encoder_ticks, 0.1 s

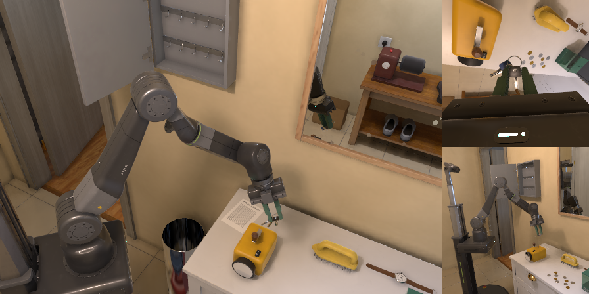R joints -5 43 86 -34 43 -44, 633 -76 245, 24 -37 -90, 91 -24 34, 22. Torso joints 545. Camera 207 -834 1247, 23 73 -65, 96 -29 2
1988,2537,3029,1663,2542,1552,22,545

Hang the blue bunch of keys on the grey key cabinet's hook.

1941,2465,3119,1530,2509,1758,0,545
